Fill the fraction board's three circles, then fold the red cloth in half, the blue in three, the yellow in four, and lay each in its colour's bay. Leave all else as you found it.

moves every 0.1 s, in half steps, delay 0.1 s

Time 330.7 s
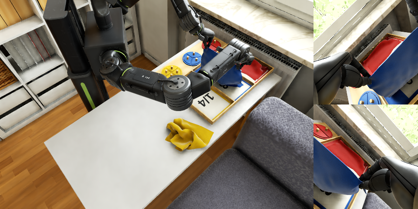C555 R586686429504600504570494571000t512534606i521540605m504540607r492536547l482535543e512647363 L555686464509600497415506448000t510466605i514458605m506462553r492464547l482465543e496617516

R480520486 L480520486
R480520486 L480520486
R480520486498500502500 L480520486
R480520486 L480520486
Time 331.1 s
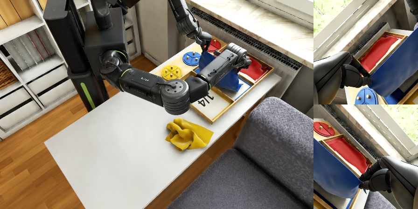C555 R584689427503600504570495571000t512534606i521540605m504540607r492536547l482535543e510648360 L553689462508600497415505448000t510466605i514458605m506462553r492464547l482465543e496617514

R478520486 L480520486498500502500
R478520484e487502483 L480520486
R478520486 L480520484
R480518486 L480520486
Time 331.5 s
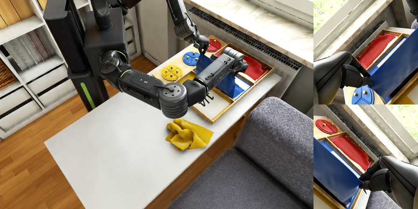C555 R581693424503600503570496571000t512534606i521540605m504540607r492536547l482535543e508649357 L550693460507600496415504448000t510466605i514458605m506462553r492464547l482465543e497618512

R482518489 L482518487e510514492
R486514489 L485514491e511514496
R489510492 L489510494
L492506497
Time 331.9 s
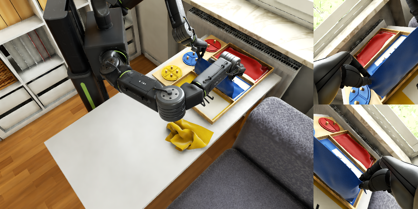C555 R578696422503600503570496571000t512534606i521540605m504540607r492536547l482535543e506650354 L547696458507600496415504448000t510466605i514458605m506462553r492464547l482465543e498619511

hold
R496500501
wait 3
R500498502 L500500502
R501500504498500502500 L501500504500500502500
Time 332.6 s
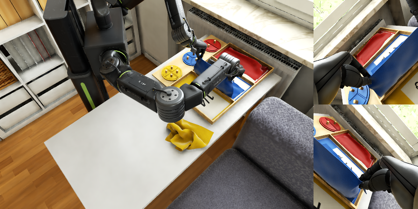C555 R578696422503600503570496571000t512534606i521540605m504540607r492536547l482535543e505650354 L547696457507600496415504448000t510466605i514458605m506462553r492464547l482465543e499620511

R505502507498502502500 L506502509
R508506510 L512506512500502502500
R512508512498502502500 L516508515498502502500
R514508513497502504500 L516508515497504504500
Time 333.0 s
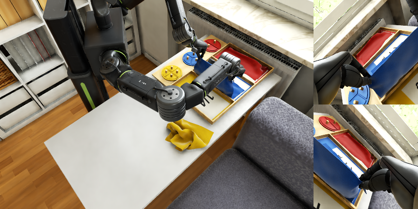C555 R579697422502600502571497571000t512534606i521540605m504540607r492536547l482535543e506650355 L548697458506600496414503448000t509466605i514458605m506462553r492464547l482465543e499621511

R514508513495502503500 L518508515
R514508513495504503500 L517510517497504504500
R514508513 L517510517497502504500
R514508513498504502500 L518510515497502504500
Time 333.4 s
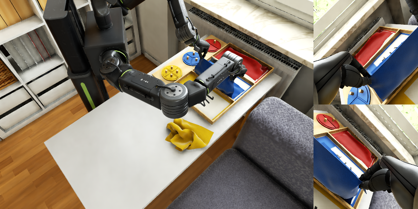C555 R581699424500600501571500570000t512534606i521540605m504540607r492536547l482535543e509650358 L551698460504600494414501450000t509466605i514458605m506462553r492464547l482465543e500622514

R514508513498502502500 L518508515497502504500
R514508515498502502500 L518508515
R514508515495502503500 L517508517497504504500
R514510515 L517508517
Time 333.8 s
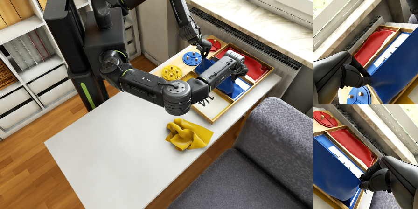C555 R583700425499600500573501569000t512534606i521540605m504540607r492536547l482535543e511650361 L553700462502600493413499451000t509466605i514458605m506462553r492464547l482465543e501624516

R514510513495504503500 L517510517497504504500
R514510513 L518510515
R514508513498504502500 L518510515499502504500
R514508513498504502500 L520508516499502504500
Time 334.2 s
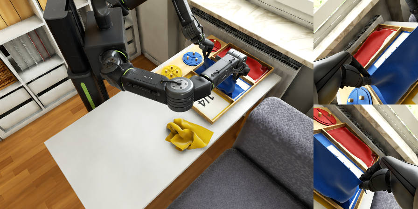C555 R586702427497600497574504568000t512534606i521540605m504540607r492536547l482535543e514651364 L557702464500600492412496452000t509466605i514458605m506462553r492464547l482465543e502626518

R514508513498502502500 L518508515
R516508515497502504500 L517510517497502504500
R516508515 L517510517
R515508517496500501500 L517510517
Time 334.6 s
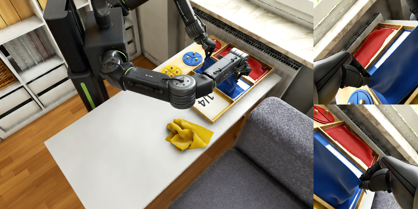C555 R588703429496600497574505567000t512534606i521540605m504540607r492536547l482535543e516651368 L559703466498600492412495453000t509466605i514458605m506462553r492464547l482465543e503628520

R515508517496500501500 L518508515498500502500
R517508517 L518508515497500504500i502513495
R517510517497500504500 L518510515e510528514
R517510517 L517510517497500504500e509530516
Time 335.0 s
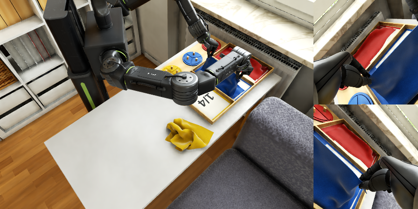C555 R591705431494600495574508566000t512534606i521540605m504540607r492536547l482535543e519652372 L562705468497600491412493454000t509465605i514458605m506462553r492464547l482465543e504631521

R518510515497500504500 L517510517t504484495e509530516
R517508517 L517510517497500504500t503483494i500513494
R516508515496500501500 L517508517
R515510517496500501500 L516510515497500504500t504483495
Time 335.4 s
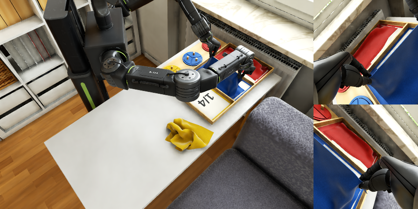C555 R594707434492599494574510566000t512534606i521540605m504540607r492536547l482535543e521653377 L566707471494599490412490454000t510465605i517459605m506462553r492464547l482465543e505634524

R516510515 L516510515
R515510517498500502500 L516510515497500504500t505484495i500513494
R516508515497500504500 L516510515
R516508515 L516508515
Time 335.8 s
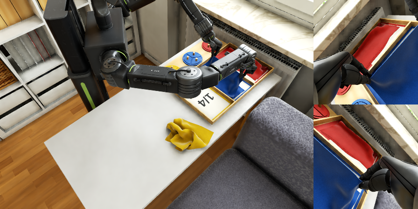C555 R597708436491599492574512566000t512534606i521540605m504540607r492536547l482535543e523655381 L568708473493599488412488454000t509463605i517459605m506462553r492464547l482465543e506637525

R512506512 L514506513500500502500
R508504510 L510504510
R505502505498500500500
hold
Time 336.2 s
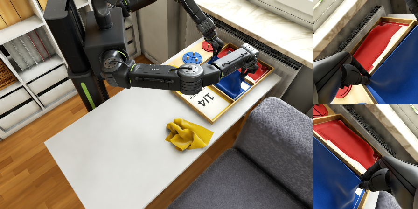C555 R599710438489599491574514566000t512534606i521540605m504540607r492536547l482535543e525656386 L571710475491599488412486454000t507463605i514458605m506462552r492464547l482465543e507639525

hold
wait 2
R498498502 L500498502
R499498504 L499498504498500500500
R503496505 L503498507498500502500
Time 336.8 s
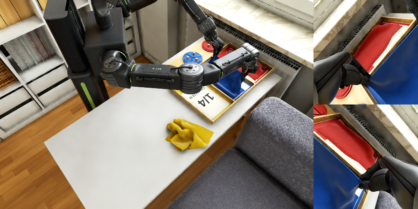C555 R600710438489599490574514566000t512534606i521540605m504540607r492536547l482535543e525657387 L571710475491599488412486454000t507463605i514458605m506462552r492464547l482465543e507639525

R505496507500500502500 L506496509
R508494510 L508496510
R510494512 L510494510500500502500
R510494512498500502500 L510494510
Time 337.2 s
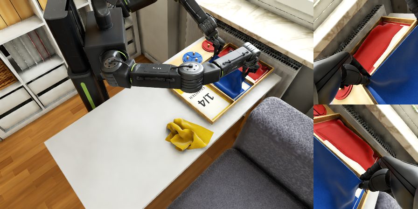C555 R601710439489599490574515566000t512534606i521540605m504540607r492536547l482535543e525657389 L572709476490599487412485454000t507463605i514458605m506462552r492464547l482465543e507640526

R510494512 L512494512498498502500
R510492510 L512494512
R510492510498502500500 L512496512498500502500
R510494510 L510496510498500502500
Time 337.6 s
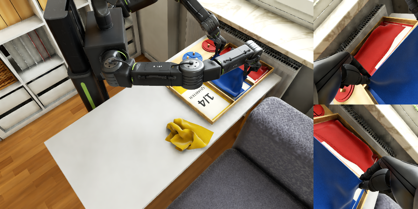C555 R603709441488599489573516566000t512534606i521540605m504540607r492536547l482535543e526658394 L574709478489598486413484454000t507463605i514458605m506462552r492464547l482465543e507641526

R508494510498502502500 L508496510
R506496509 L507496507
R503496507 L505496507
L503496505
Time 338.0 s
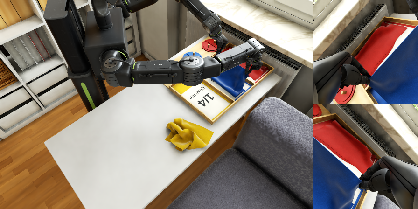C555 R605708442487599489574517565000t512534606i521540605m504540607r492536547l482535543e527658399 L576708479488598485413483454000t507463605i514458605m506462552r492464547l482465543e507641527

L500496502500500500500
R498498502
hold
hold
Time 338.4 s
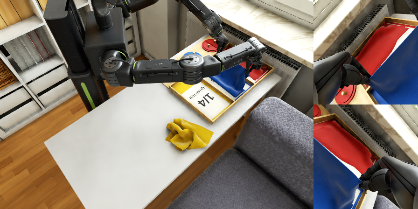C555 R605708442487598488574518565000t512534606i521540605m504540607r492536547l482535543e527658400 L577708480488598485413483454000t507463605i514458605m506462552r492464547l482465543e507642527

hold
R496500499 L498500500
R494502497500500498500 L496504499
R492506497503498496500 L494508499502500498500
R491510494503498494500 L492512497503500496500
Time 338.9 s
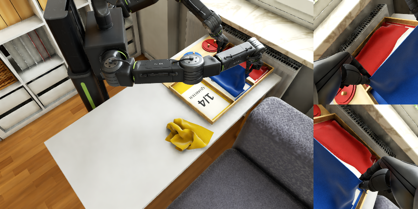C555 R605708442487599489574517565000t512534606i521540605m504540607r492536547l482535543e527658400 L577708479488598485413483454000t507463605i514458605m506462552r492464547l482465543e507642527

R491514494505498495500e496502475 L493516495503500494500
R489516492505500493500 L491518494503500492500
R489518492507500493500 L491518494506500491500e505512497
R487516492508500491500 L489516494506500491500e504514501
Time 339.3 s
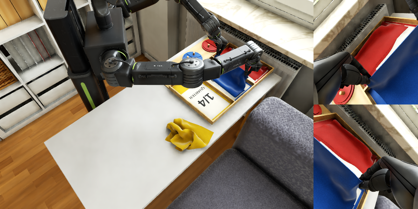C555 R605711441490599491574513566000t512534606i521540605m504540607r492536547l482535543e527658396 L576711479491599487412486454000t507463605i514458605m506462552r492464547l482465543e507642526

R485514491508500491500 L485514491506500489500
R482510489510500490500 L483512491506500487500
R480508488510500490500 L482510489506500487500
R480506486512500488500 L480506488507500485500
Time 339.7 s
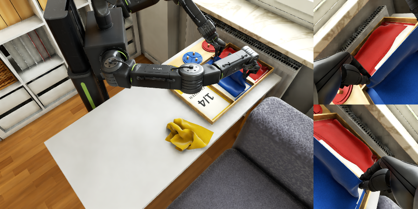C555 R603713440495600495575507566000t512534606i521540605m504540607r492536547l482535543e525658389 L574713478497599490412493454000t507463605i514458605m506462552r492464547l482465543e508643526

R480504486510500490500 L480504486506500487500
R478504486510500490500 L480502488506500487500
R478502486510500490500 L480500488506500489500
R478500486510500492500 L480500488506500489500
